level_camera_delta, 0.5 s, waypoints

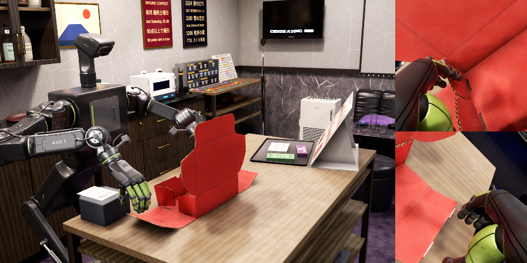R -201 503 1120, 0 100 -2, 87 -1 -49, 60, tips 15 9 125, 21 84 125, 4 84 126, -13 85 122, -28 87 109. L 35 522 1446, 8 100 -4, -79 9 61, 96, tips 15 33 109, 21 -99 126, 3 -122 117, -12 -104 122, -28 -102 103. Base. Camera 592, -1 25 97, 100 3 0

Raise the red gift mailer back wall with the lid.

R496500495502507501500t500500500i500500500m500499500r500500500l500500500 L499507501502500504499t500498501i500501500m500510504r500500500l500500500 B500500500
